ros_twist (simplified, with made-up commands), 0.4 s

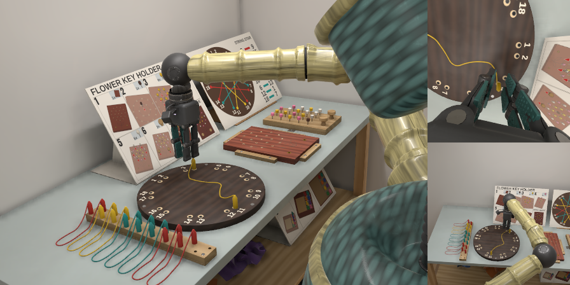R 782 -481 86, -1 0 -100, 98 -18 -1, 23. Camera -7 452 618, 55 -74 -39, -82 -57 -6

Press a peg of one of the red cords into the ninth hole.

twist: {linear: {x: -0.111, y: 0.171, z: 0.027}, angular: {x: 0.00, y: 0.00, z: 0.00}}
gripper: {position: 0.023}
